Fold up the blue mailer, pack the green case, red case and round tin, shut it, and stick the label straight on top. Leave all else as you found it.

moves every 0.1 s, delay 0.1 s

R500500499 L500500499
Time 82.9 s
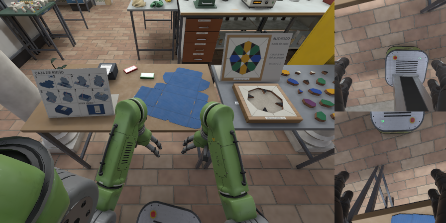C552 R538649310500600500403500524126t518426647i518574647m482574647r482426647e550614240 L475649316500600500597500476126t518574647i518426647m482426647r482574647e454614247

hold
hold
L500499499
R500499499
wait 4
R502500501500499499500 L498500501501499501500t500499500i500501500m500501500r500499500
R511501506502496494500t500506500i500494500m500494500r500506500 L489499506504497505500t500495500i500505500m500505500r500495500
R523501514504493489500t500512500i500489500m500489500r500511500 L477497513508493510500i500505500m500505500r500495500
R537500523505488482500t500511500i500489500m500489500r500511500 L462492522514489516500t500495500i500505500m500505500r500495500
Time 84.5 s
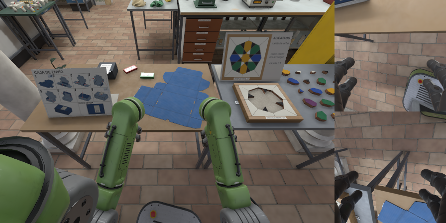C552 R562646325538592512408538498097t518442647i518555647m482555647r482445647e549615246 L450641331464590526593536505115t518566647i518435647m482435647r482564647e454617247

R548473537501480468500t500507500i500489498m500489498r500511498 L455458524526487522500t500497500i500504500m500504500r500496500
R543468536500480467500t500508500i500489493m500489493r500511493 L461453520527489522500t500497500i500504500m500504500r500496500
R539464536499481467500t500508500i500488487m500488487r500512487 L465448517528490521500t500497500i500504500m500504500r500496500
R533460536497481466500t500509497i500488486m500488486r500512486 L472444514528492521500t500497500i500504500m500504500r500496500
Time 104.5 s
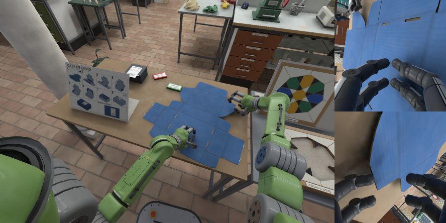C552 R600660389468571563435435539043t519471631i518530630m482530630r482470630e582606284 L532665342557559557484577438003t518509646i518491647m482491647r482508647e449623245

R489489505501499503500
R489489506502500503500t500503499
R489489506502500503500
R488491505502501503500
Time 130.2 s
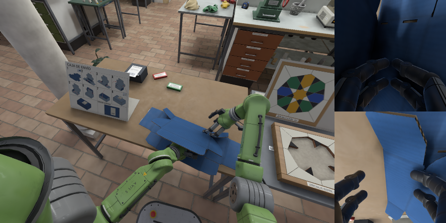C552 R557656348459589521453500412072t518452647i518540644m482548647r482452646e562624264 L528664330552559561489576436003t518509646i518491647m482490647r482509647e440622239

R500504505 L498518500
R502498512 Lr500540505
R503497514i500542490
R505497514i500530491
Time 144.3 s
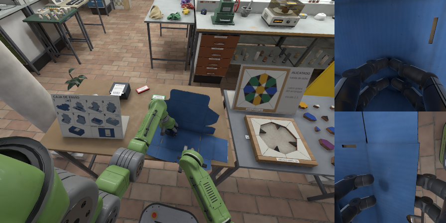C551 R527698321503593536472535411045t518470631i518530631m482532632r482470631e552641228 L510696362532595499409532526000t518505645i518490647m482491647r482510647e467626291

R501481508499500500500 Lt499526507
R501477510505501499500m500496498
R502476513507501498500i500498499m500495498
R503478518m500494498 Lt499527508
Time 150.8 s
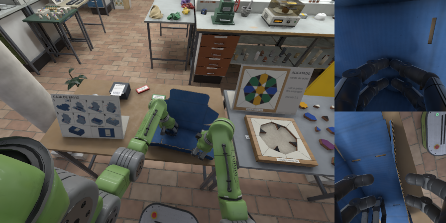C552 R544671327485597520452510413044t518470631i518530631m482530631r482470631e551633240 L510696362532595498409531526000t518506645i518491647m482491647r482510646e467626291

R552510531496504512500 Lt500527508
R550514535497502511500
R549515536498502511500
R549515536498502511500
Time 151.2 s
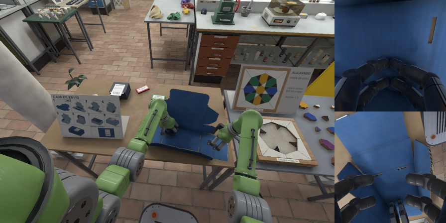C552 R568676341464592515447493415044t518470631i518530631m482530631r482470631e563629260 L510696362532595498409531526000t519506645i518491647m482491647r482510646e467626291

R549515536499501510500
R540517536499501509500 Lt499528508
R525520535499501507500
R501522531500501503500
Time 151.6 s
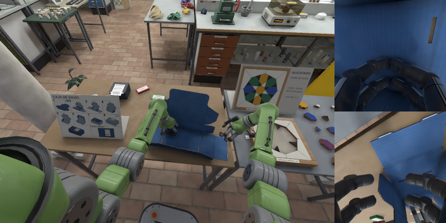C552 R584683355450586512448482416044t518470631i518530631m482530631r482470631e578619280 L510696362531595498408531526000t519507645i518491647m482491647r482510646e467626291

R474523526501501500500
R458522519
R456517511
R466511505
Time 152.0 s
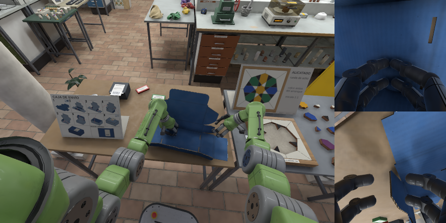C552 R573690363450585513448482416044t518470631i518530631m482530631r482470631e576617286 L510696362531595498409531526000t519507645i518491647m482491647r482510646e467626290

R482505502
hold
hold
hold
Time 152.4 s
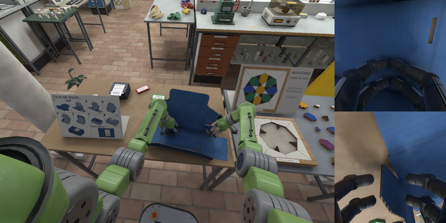C552 R567692364450586514448483417044t518470631i518530631m482530631r482470631e572620285 L510696362532595498409531526000t519507645i518491647m482491647r482510646e467626291

hold
hold
R498501501
R497501501
Lt498528508
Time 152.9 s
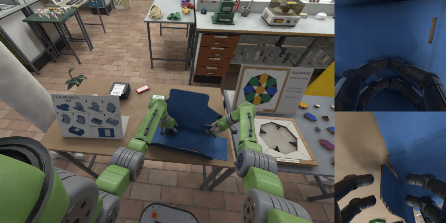C552 R567693364450586514448483417044t518470631i518530631m482530631r482470631e572620285 L510696362532595498409531526000t519507645i518491647m482491647r482510646e467626291

hold
R500500500
R499500499t500503500i500497500m500497500r500502500
R491499493t500506500i500495500m500495500r500505500
R483498487499501500500i500495500m500495500r500505500 Lt499529508
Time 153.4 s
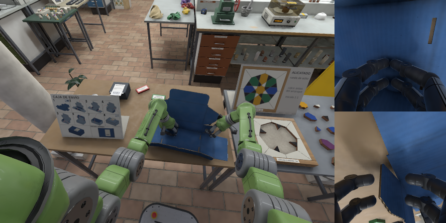C552 R565692363451586514447483417039t518473631i518527631m482528631r482472631e571622284 L510696362531595498409531526000t518507645i518491647m482491647r482510646e467626291

R485497486497505500500t500504500i500495500m500495500r500505500
R492497489494510500500t500500499m500496500r500504500
R496497493491514500500t500501498i500494497m500494497r500506497
R496497495490516500500t500507496i500486493m500486493r500513493
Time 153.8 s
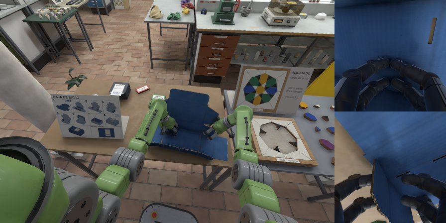C552 R561691358453587514437477426031t518475630i518522630m482522630r482478630e567625277 L510696362532595498409531526000t518507645i518491647m482491647r482510646e467626291

R496497496490516500500t500512494i500481490m500482490r500518490
R495498495490517500500t500509496i500489495m500489495r500511495 Lt499529509
R494498496490517499500t500497503i500511506m500510506r500490506
R493498496490517499500t500493505m500515508r500485508
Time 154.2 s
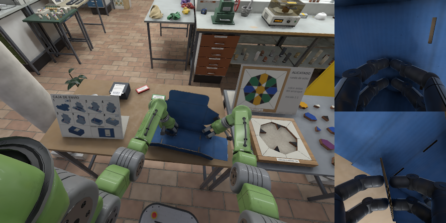C552 R560690356456589512421468448010t518483627i518509625m482510625r482488625e565625275 L510696362531595498409531526000t518507645i518491647m482491647r482510646e467626291

R493498497490517499500t500493505m500514507 Lt499529508
R493500497491517499500t500496503m500506502r500496502
R492501498491518499500m500501500r500501499 Lt499528507
R492501498491518499500
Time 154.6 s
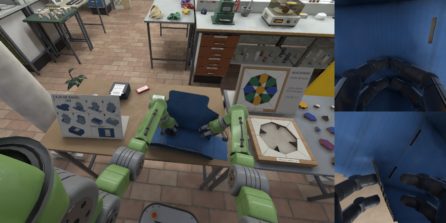C552 R557690354460591511410464474031t518475632i518522631m482523631r482477631e563625274 L510696362532595498409531526000t519507646i518491647m482491647r482510646e467626291

R493501499492517499500t500501499
R492502499492517499500t500502499
R491502499492518498500t500503498
R490502500492518497500
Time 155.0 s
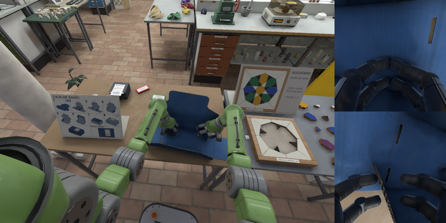C552 R554690354465593510407464503031t518476632i518522631m482522631r482478630e560624273 L510696362532595498409531526000t519507645i518491647m482491647r482510646e467626291

R488503500493516496500t500503498
R486505500494514495500
R482505499496509494500 Lt499528507
R480504499497503494500
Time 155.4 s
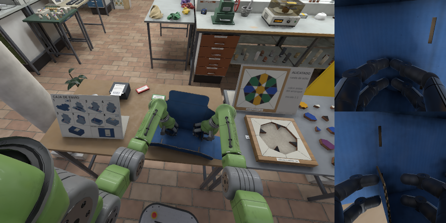C552 R550692354472596508407471523028t518478630i518522631m482522631r482478630e558624273 L510696362532595498409531526000t518507645i518491647m482491647r482510646e467626291

R481502500499500496500t500501500
R482501502t500500501
R482500502501501499500r500502500
R481500503502501499500
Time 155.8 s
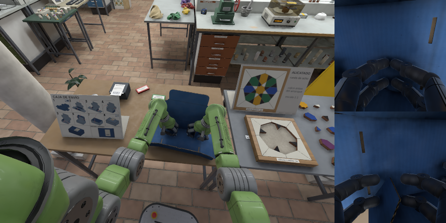C552 R541692354477597507406476525028t518478631i518522631m482522631r482476631e553624273 L510696362532595498409531526000t518507645i518491647m482491647r482510646e467626291

R482500505503500500500r500503500
R484501508503500500500
R487501510503501499500
R489501511
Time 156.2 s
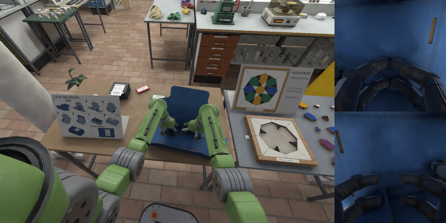C552 R535693357478597511406476525028t518478631i518522631m482522631r482478631e550624273 L510696362532595498409531526000t518507645i518491647m482491647r482510646e467626291

R493502512502500500500r500501499
R495502511
R497501507
hold
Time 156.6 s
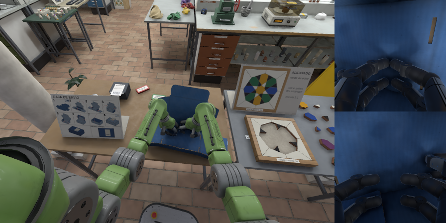C552 R533693361478597513406476525028t518478631i518522631m482522631r482479630e549623277 L510696362532595498409531526000t518507644i518491647m482491647r482510646e467626291

hold
Rr500499501
hold
hold
Rr500499500
Lt499528508
Rr500498500
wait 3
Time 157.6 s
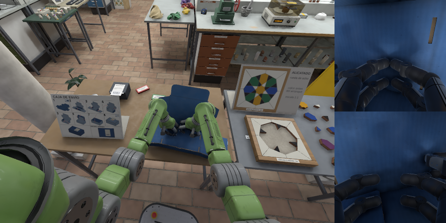C552 R533693361478597513406476525028t518478631i518522631m482522631r482477630e549623276 L510696362532595498409531526000t518507645i518491647m482491647r482510646e467626291

hold
R500500499 Lt499527509
R505499490499500500500
R512498481497500500500r500500501
R521498482496499501500 Lt499528508
R527500489496499502500
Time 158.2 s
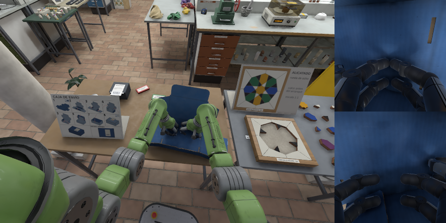C552 R536692355478597511406476525028t518478631i518522631m482522631r482477631e551625272 L510696362532595498409531526000t518506645i518491647m482491647r482510646e467626291

R526501495496499501500r500501500
R522500499
R519494501499499502500
R518488501500500504500
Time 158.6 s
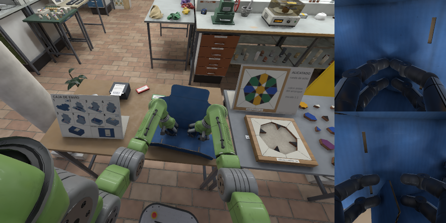C552 R546692353476597507406475525028t518478631i518522631m482522631r482477631e555624273 L510696362532595498409531526000t519506645i518491647m482491647r482510646e467626291

R512489501501500503500
R504496501
Lt499528507
hold
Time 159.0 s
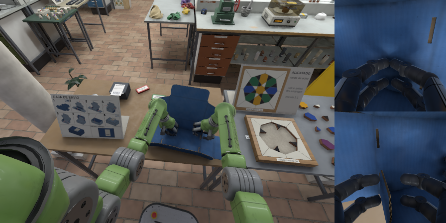C552 R550689353473596508407472524028t518478631i518522631m482522631r482478631e557623273 L510696362532595498409531526000t518506645i518491647m482491647r482510646e467626291

hold
R504486493499501498500t500498500i500502500m500502500r500498500e500502494 Le499504495
R509472486498502496500t500492500i500508500m500507500r500493499e499499488 Lt499528508
R510469481497508495500m500507500r500493499e498496484 Le499507495
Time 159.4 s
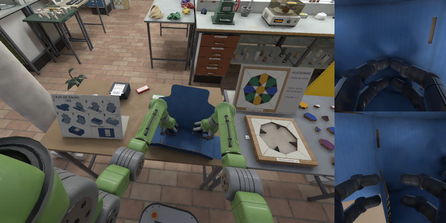C552 R552685351475596507407474526030t518477631i518523631m482523631r482477631e557623270 L510696362532595498409531526000t519506644i518491647m482491647r482510646e467625291

R507476479495515496500e498496483
R503488478493523498500
R500496478493529500500m500501500
R499502477493532501500
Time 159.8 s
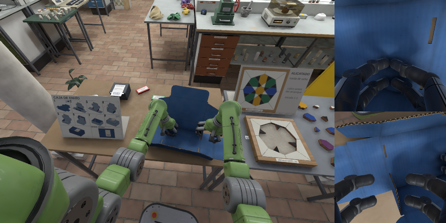C552 R554678342481598506416480550044t518470631i518530631m482529631r482471630e556624262 L510697362532595498409531526000t518506645i518491647m482491647r482510646e467627291

R499502478493533501500 Lt499529508
R499502478493533501500
R498501478493532501500
R498502478493532501500
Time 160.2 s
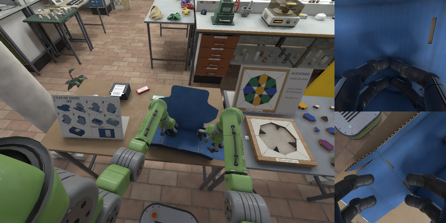C552 R554678333482598506450485585044t518470631i518530631m482530631r482470630e554623252 L510697362532595498409531526000t518507645i518491647m482491647r482510646e467627291

R498505479493531501500
R495515480494525501500
R493526483496517501500
R493534489498509500500 Lt500528508
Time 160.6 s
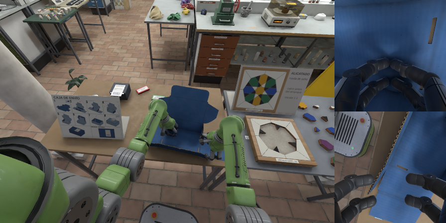C552 R553681325483598505485492598044t518470631i518530631m482530631r482470630e553623246 L510697362532595498409531526000t518507645i518491647m482491647r482510646e467627291

R495536495
R497524499
hold
hold
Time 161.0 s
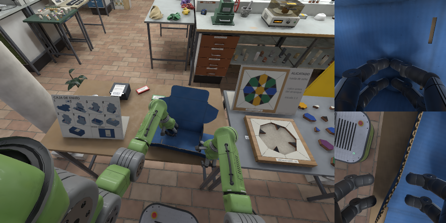C552 R551694321483599505493494600044t518470631i518530631m482530631r482470630e553627242 L510697362532595498409531526000t519507645i518491647m482491647r482510646e467627291

R500500500
hold
hold
R503502508t500506500i500495500m500495500r500505500
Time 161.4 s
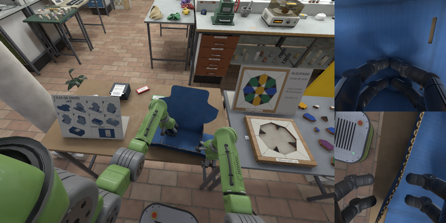C552 R551694321483599505492494600044t518470631i518530631m482530631r482470630e553627242 L510697362532595498409531526000t519507645i518491647m482491647r482510646e467627291

R507503514500499500500
R507500515501494500500i500495500m500495500r500505500
R503499511502488499500t500502500i500495500m500496500r500504500
R500498508503484499500i500497500r500499500
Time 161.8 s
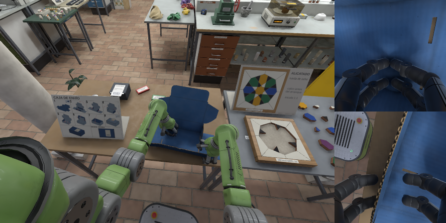C552 R553694326483598505484493598032t518476631i518524631m482524631r482475630e553627248 L510697362532595498409531526000t519507645i518491647m482491647r482510646e467627291

R499497507503482499500t500497500i500499500m500499500r500501500
R499497507503480499500t500500498i500495498m500495498r500506498
R498498507504480499500t500505497i500490495m500489495r500513495
R497498507504481499500t500509496i500486493m500486493r500516493
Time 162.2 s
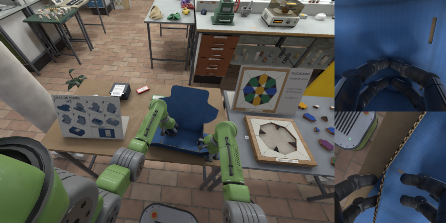C552 R553693329483598505457488589026t518477629i518519629m482519629r482479630e554627250 L510697362532595498409531526000t519507645i518491647m482491647r482510646e467627291

R496498507503481499500t500501501i500504502m500504502r500499501
R495497507503481499500i500508504
R495498506503481499500r500491505 Lt499528508
R495500506503480499500r500494503
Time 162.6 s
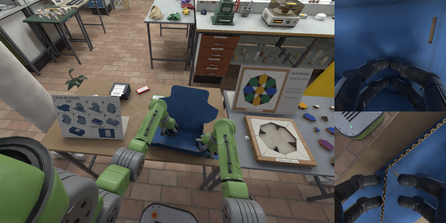C552 R551692331484599505434485573026t518478630i518521630m482521630r482478631e554628252 L510697362532595498409531526000t519507645i518491647m482491647r482510646e467627291

R495501506503480499500
R494501506503481500500
R494501506504481500500r500501499
R493501506504481500500r500502499
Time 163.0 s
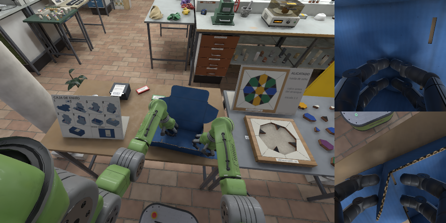C552 R549693334483598505415483551028t518478630i518522630m482522631r482474632e553628254 L510697362532595498409531526000t518507645i518491647m482491647r482510646e467627291

R492501506504482501500r500503499
R490501507504484502500r500503499
R488502508503487502500r500503498
R486502510502492503500r500503498
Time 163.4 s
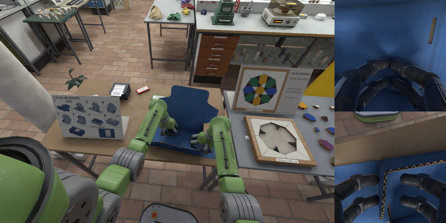C552 R545693336480598506406479528028t518478630i518522630m482522631r482476631e553629256 L510697362532595498409531526000t518507645i518491647m482491647r482510646e467627291

R484502510501497503500r500503499
R484501509r500501500
R484500508
R483499508t500502500 Lt500528509
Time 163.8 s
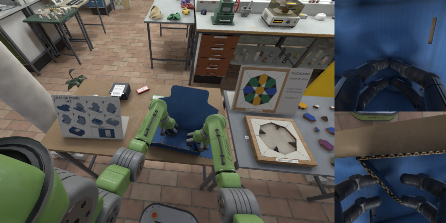C552 R540693340477597506406476525029t518477631i518522630m482522631r482478630e552629259 L510697362532595498409531526000t518507645i518491647m482491647r482510646e467627291

R482500506
R482501504t500502500
R482501501 Lt499528508
R485502497
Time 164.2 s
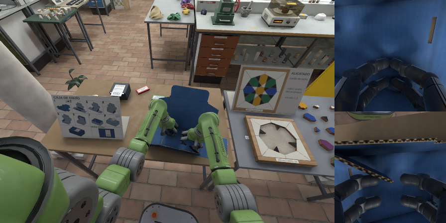C552 R532693342477597506406476526028t518478631i518522630m482522631r482478630e550628261 L510697362532595498409531526000t519506645i518491647m482491647r482510646e467627291

R487502495
R489502494
R491502494
R495502497
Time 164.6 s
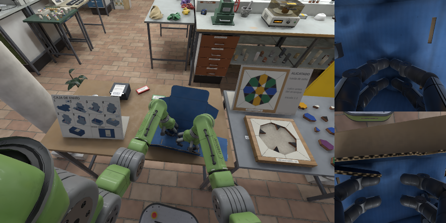C552 R527694339477597506406476526027t518479631i518522630m482522631r482478630e549629259 L510697362532595498409531526000t519506645i518491647m482491647r482510646e467627291

R498501499t500500499 Lt499528507
hold
Rt500499500
hold
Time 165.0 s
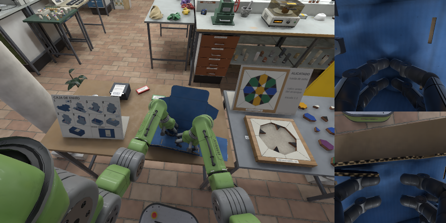C552 R527694339477597506406476526028t518478630i518522630m482522631r482478630e548629259 L510697362532595498409531526000t518507645i518491647m482491647r482510646e467627291

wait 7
R500500501t500499501
R502500502
R511499507
R521498511
R527498507e508502503
